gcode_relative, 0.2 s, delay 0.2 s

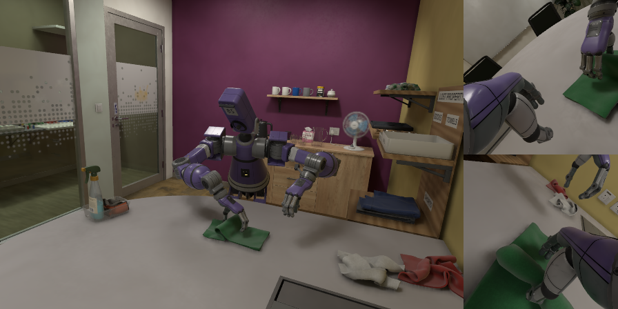R 590 40 44, 1 2 -100, 17 98 2, 67, tips 15 6 124, 21 88 125, 4 88 126, -12 89 121. L 619 272 154, 7 -5 -100, -82 57 -9, 46, tips 15 -16 124, 21 -78 125, 4 -77 126, -13 -78 121. Base. Camera 1693 223 617, -96 -18 -22, -19 98 4

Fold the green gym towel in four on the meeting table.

T1 G91 G1 X0.0 Y-0.1 Z-2.5 A0.0 B0.0 C0.0 S78.1
T1 M100 (thumb) 0.0 -2.0 0.0
T1 M100 (index) -0.6 2.1 0.0
T1 M100 (middle) -0.1 2.1 0.0
T1 M100 (ring) -0.1 1.9 0.0
T2 G91 G1 X0.0 Y0.0 Z0.0 A0.0 B0.0 C0.0 S46.5
